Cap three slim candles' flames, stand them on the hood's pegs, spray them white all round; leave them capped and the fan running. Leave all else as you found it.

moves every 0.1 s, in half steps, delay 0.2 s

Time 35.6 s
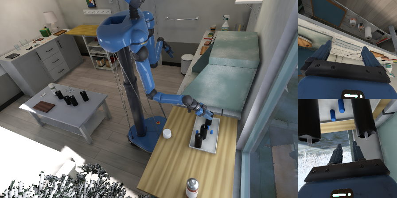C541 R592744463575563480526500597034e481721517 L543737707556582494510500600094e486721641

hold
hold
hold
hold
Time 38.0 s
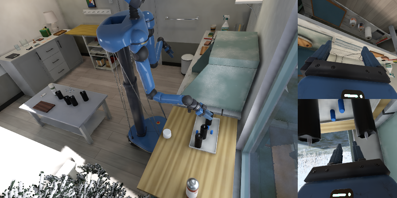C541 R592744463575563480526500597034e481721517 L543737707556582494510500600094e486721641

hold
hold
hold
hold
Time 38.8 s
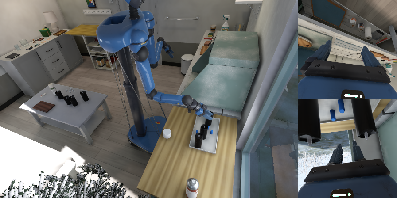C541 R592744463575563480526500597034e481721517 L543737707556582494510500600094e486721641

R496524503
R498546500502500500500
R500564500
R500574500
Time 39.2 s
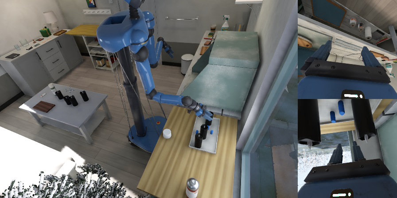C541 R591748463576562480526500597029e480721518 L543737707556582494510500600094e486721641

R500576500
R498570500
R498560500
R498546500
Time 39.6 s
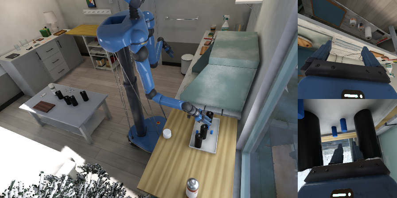C541 R591764463576562480526499597030e480721518 L543737707556582494510500600094e486721641

R500530500500500500497
R500516500
R500506500
hold
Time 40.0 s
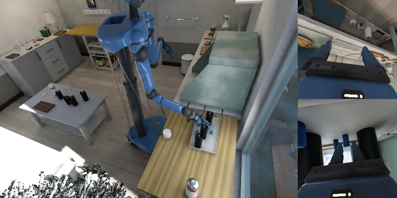C541 R591773463576562480526499597030e481721517 L543737707556582494510500600094e486721641

hold
R500500500500500500483
hold
hold
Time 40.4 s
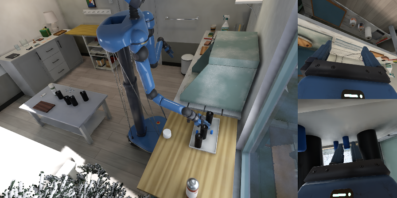C541 R591774463576562480526499597027e481721517 L543737707556582494510500600094e486721641

hold
hold
hold
hold
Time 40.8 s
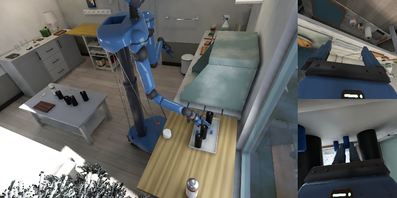C541 R591774463576562480526499597017e481721517 L543737707556582494510500600094e486721641

hold
hold
hold
hold
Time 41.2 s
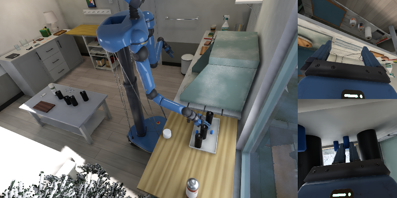C541 R591774463576562480526499597017e481721517 L543737707556582494510500600094e486721641

hold
hold
hold
hold
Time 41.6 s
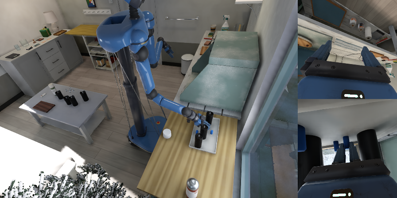C541 R591774463576562480526499597017e481721517 L543737707556582494510500600094e486721641

hold
hold
hold
hold
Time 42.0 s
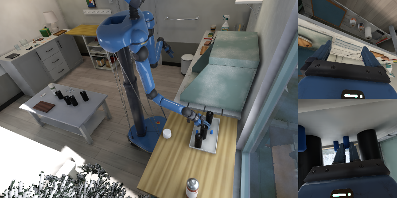C541 R591774463576562480526499597017e481721517 L543737707556582494510500600094e486721641

hold
hold
hold
hold
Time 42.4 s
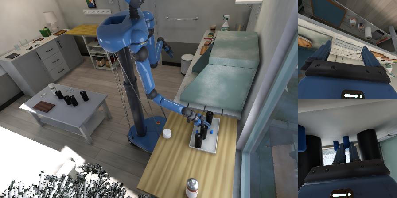C541 R591774463576562480526499597017e481721517 L543737707556582494510500600094e486721641

hold
hold
hold
hold
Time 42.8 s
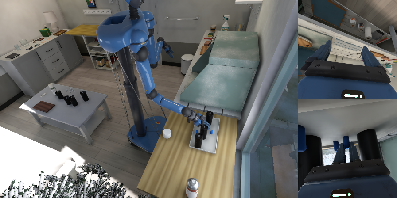C541 R591774463576562480526499597017e481721517 L543737707556582494510500600094e486721641

hold
hold
hold
hold
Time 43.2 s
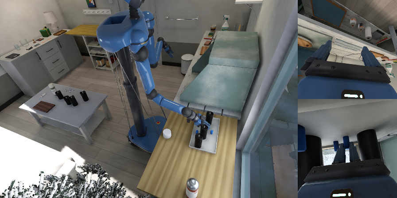C541 R591774463576562480526499597017e481721517 L543737707556582494510500600094e486721641

hold
hold
hold
hold
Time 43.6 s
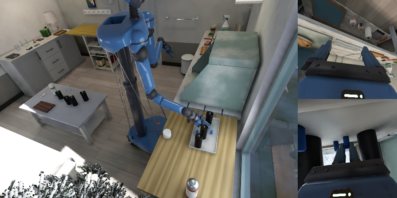C541 R591774463576562480526499597017e481721517 L543737707556582494510500600094e486721641

hold
hold
hold
hold
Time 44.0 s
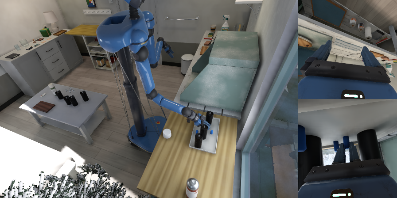C541 R591774463576562480526499597017e481721517 L543737707556582494510500600094e486721641

hold
hold
hold
hold
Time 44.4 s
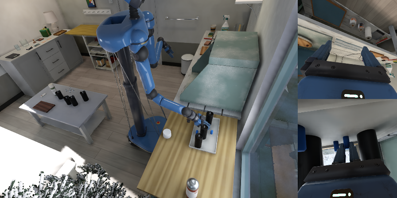C541 R591774463576562480526499597017e481721517 L543737707556582494510500600094e486721641

hold
hold
hold
hold
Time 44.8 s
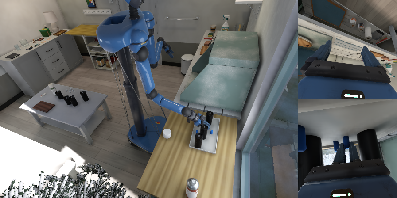C541 R591774463576562480526499597017e481721517 L543737707556582494510500600094e486721641

hold
hold
hold
R500488500
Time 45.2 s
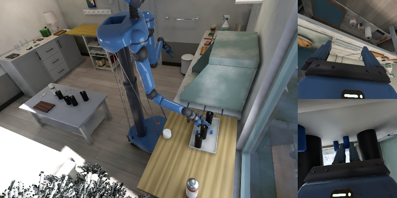C541 R591774463576562480526499597017e481721517 L543737707556582494510500600094e486721641

R498472498500502500500
R497450496500506500500
R495434493500512500500
R490430489498522500500
